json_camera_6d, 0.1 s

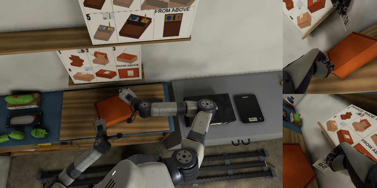R -121 9 1067, -28 -10 95, -72 -64 -28, 0, tips 16 40 124, 22 51 125, 4 51 125, -13 47 122, -28 50 110. L -242 197 1102, -8 13 99, 31 95 -10, 0, tips 14 -39 124, 21 -48 125, 4 -49 124, -12 -51 121, -28 -90 109. Base. Camera 1236, 0 -37 -93
{"right": {"position": [-0.121, 0.009, 1.067], "rotation": [-0.639, 0.762, -0.105, -0.717, -0.639, -0.279], "gripper": 0.000, "thumb": [0.016, 0.040, 0.124], "index": [0.022, 0.051, 0.125], "middle": [0.004, 0.051, 0.125], "ring": [-0.013, 0.047, 0.122], "little": [-0.028, 0.050, 0.110]}, "left": {"position": [-0.242, 0.197, 1.102], "rotation": [0.947, -0.297, 0.119, 0.309, 0.946, -0.099], "gripper": 0.000, "thumb": [0.014, -0.039, 0.124], "index": [0.021, -0.048, 0.125], "middle": [0.004, -0.049, 0.124], "ring": [-0.012, -0.051, 0.121], "little": [-0.028, -0.090, 0.109]}, "base": [0.000, 0.000, 0.000]}

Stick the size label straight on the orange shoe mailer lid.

{"right": {"position": [-0.142, 0.008, 1.082], "rotation": [-0.757, 0.637, -0.143, -0.642, -0.767, -0.018], "gripper": 0.000, "thumb": [0.017, 0.052, 0.120], "index": [0.021, 0.044, 0.122], "middle": [0.004, 0.047, 0.123], "ring": [-0.013, 0.048, 0.121], "little": [-0.028, 0.050, 0.110]}, "left": {"position": [-0.242, 0.197, 1.102], "rotation": [0.947, -0.298, 0.117, 0.309, 0.946, -0.099], "gripper": 0.001, "thumb": [0.014, -0.043, 0.122], "index": [0.021, -0.050, 0.125], "middle": [0.004, -0.049, 0.124], "ring": [-0.013, -0.050, 0.121], "little": [-0.028, -0.091, 0.109]}, "base": [0.000, 0.000, 0.000]}
